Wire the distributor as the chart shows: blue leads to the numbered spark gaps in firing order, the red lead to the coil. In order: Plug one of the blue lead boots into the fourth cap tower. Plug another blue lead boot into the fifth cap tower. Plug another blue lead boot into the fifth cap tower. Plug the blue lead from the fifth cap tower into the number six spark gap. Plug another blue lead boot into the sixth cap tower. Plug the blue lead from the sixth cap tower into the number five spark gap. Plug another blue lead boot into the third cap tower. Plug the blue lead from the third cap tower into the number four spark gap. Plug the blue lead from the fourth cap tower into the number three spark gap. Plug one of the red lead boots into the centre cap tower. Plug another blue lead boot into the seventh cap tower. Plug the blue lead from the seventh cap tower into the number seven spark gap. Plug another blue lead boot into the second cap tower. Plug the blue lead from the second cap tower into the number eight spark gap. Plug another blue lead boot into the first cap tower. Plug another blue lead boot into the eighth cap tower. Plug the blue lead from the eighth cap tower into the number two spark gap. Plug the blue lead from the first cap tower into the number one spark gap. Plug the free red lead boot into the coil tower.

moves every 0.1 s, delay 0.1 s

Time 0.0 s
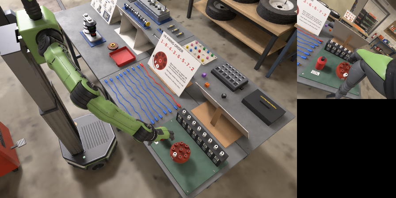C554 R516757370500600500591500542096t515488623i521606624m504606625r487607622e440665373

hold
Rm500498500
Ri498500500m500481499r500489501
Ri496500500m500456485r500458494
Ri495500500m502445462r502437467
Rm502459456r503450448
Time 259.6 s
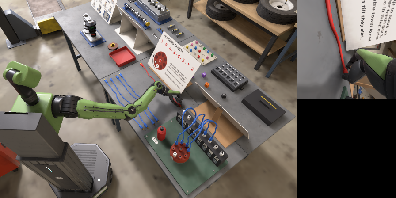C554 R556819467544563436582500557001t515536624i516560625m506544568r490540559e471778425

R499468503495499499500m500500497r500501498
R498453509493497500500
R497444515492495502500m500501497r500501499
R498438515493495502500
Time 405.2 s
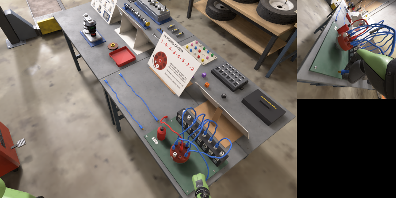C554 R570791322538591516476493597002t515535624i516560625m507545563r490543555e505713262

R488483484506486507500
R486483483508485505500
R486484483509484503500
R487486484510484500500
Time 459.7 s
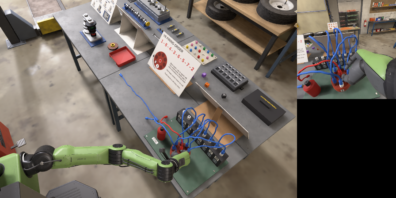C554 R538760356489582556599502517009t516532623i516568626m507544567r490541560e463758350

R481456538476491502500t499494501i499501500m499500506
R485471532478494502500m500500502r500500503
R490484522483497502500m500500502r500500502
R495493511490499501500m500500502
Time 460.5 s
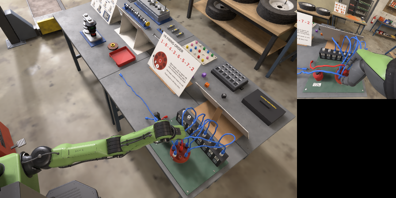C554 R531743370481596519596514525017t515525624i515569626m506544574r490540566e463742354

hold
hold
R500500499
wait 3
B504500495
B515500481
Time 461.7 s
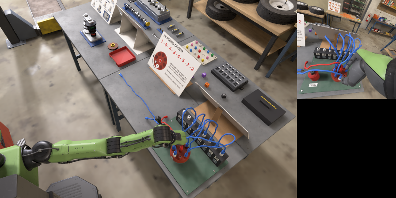C554 R531743362483596521598514515017t515525624i515569626m506544574r490540566e463742353

R501500498 B514499477
R501500498
R500499499
hold
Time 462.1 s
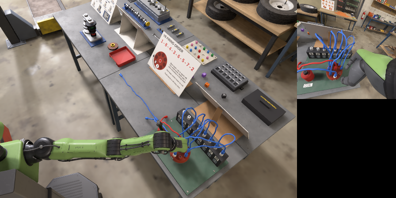C554 R533743355485596522599514509017t515525624i515569626m506544574r490540566e463742351

R499499503
hold
hold
R500500499
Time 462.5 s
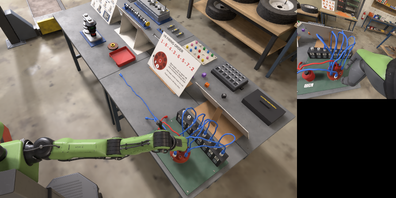C554 R532743356485596522599514510017t515525624i515569626m506544574r490540566e463742351

hold
hold
R499497512492499502500 B500500500
R498495525484498504500
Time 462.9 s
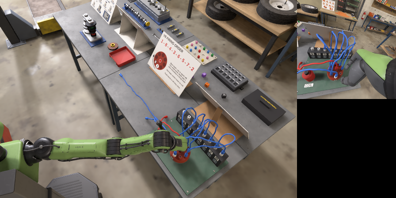C554 R532743357483597518598515510017t515525624i515569626m506544574r490540566e463741352

R496496546478497504500
R493500561475496502500
R492506569474494500500
R490513570476494497500
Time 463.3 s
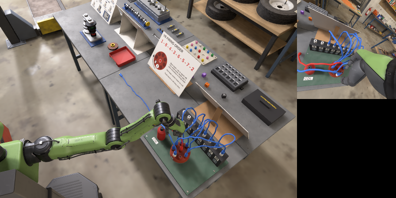C554 R530743379480597483597522509017t515525624i515569626m506544574r490540566e461735365

R489519568478493495500
R488525564479492493500
R488531561481491492500
R488537558482490491500
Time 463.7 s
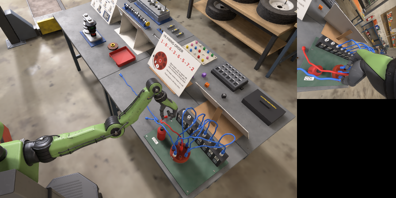C554 R526751402490589455598517512017t515525624i515569626m506544574r490540566e458738378

R487542554484489490500
R486546550486488490500
R486549546489486491500
R484552543490485491500
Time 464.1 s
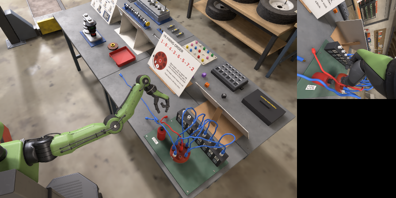C554 R521769423511576436596508526017t515525624i515569626m506544574r490540566e454750389

R483554539492484491500
R483556533493484492500
R485556523494485494500
R488554513495488496500
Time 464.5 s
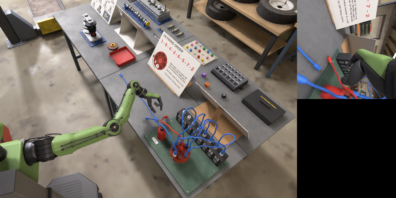C554 R515792438535566433588500547017t515525624i515569626m506544574r490540566e450765391

R496544502497493498500
R502533494498497499500
R504517494499500499500
hold
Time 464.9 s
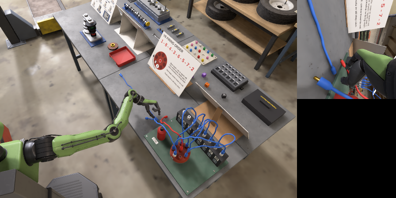C554 R514808438543561433584500554017t515525624i515569626m506544574r490540566e449774387

hold
hold
R500500500
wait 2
R500499500
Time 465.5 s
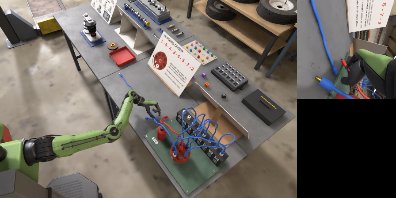C554 R515809438543561433584500554017t515525624i515569626m506544574r490540566e449775387

hold
hold
R500500500
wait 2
R499505499e497497499
R499512499501499501500e497501499
R499518500502499501500
R498520501502499501500
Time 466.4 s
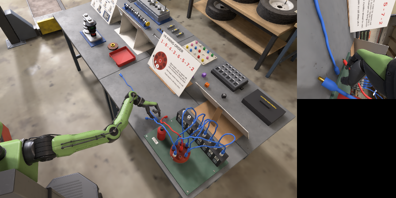C554 R514813437543562434584500555017t515525624i515569626m506544574r490540566e448775387

R499517501502500501500
R499513501501500501500
R499507500501500501500
hold
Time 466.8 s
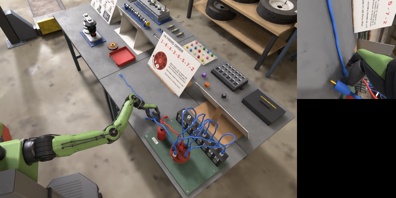C554 R514819438542564436584500555017t515525624i515569626m506544574r490540566e447777387

hold
Ri500498499
Rt500501501i500499500
Rt500504500i500495500
Rt500505500
R500500500t500506500i500494500
Rt500505500i500494500
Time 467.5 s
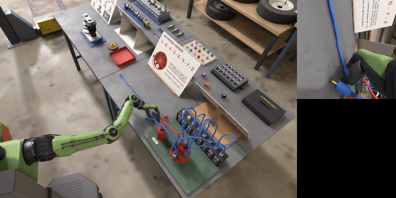C554 R514819438542564436584500555012t515528624i515565626m506544574r490540566e447777387

Rt500504500i500494500
Rt500505500i501494500
Rt501507498i502491497
Rt503523491i505476490m500500497r500500498
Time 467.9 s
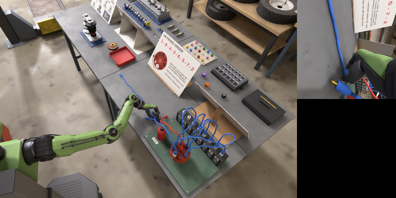C554 R514819438542564436584500555006t515532625i515561626m506544574r490540566e447777387

Rt504530486i506469484r500500497
Rt502523491i504478491m500500497
Rt502519493i504481492m500500497r500500497
Ri503481492m500500497r500500497
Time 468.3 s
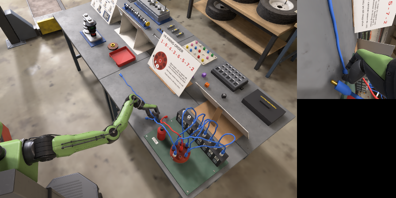C554 R514819438542564436584500555003t515533624i516559626m506544571r490540563e447777387

Rt502523491i503477490m500500497
Rt503527489i504473487m500500497r500501497
Rt503520493i504480492m500500497
R500498500t503525490i504475489m500500497r500501497
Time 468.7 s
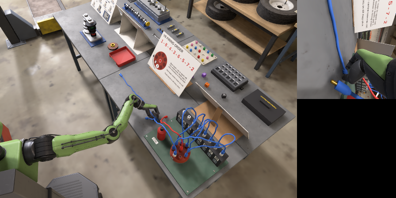C554 R514819438542564436584500555003t515534624i516559625m507544568r490541560e447777387

R500486501499500499500t503521492i503479491m500500497r500501497
R500472504498500499500t504525490i503475488m500500497
R502455507499502501500t503519493i502481492m500501498r500501498
R503445508502503504500m500501498r500501499
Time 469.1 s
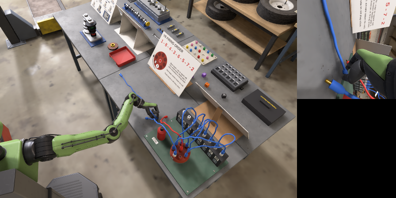C554 R514813438543563435584500555003t515533624i516559625m507544564r490542556e447775387

R505440506504504505500m500501499
R506439502504503505500
R506438497504502505500
R506438492505502505500
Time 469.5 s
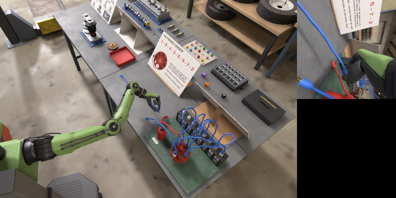C554 R516790441536568436586503551004t515533624i516559625m507545562r490543555e449765392

R507439487507502506500
R507440482508502507500t503523491i504477490
R508443475510503508500t504527488i506473487
R508446468512504510500t504531486i505470485
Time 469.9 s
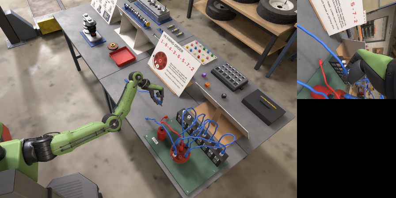C554 R518765436527577442587506549004t515533624i516559625m507545562r490543555e451753393

R509452460514505512500t505534483i504466481
R509458453516505513500t506537480i508463478
R511466447519506514500t506539479i508461476
R511474443521506514500
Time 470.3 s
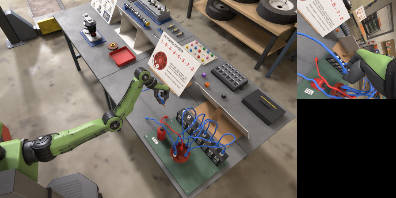C554 R521745421511590458588511546003t515534624i516559625m507545562r490543555e455741388

R511484444522506513500
R510492450522506512500
R508498463519504509500
R505501475514503506500
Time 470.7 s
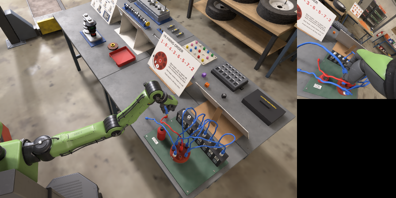C554 R525737400490599488590515542003t515535624i516559625m507545562r490543555e459734376

R502501488508502503500
Rt505532485i507467482
R500499500t504525490i505473488m500500499r500501499
Rt503518494i503481493
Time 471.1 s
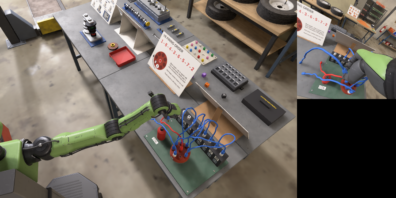C554 R526738394483599502590514542003t515534624i516559625m507545562r490543555e460734372

hold
hold
R499499500
hold
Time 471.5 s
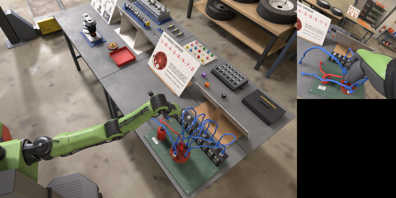C554 R527738394484599502590514541004t516533624i516559626m507545561r490544555e460734372

hold
Rm500500501r500499501
hold
hold
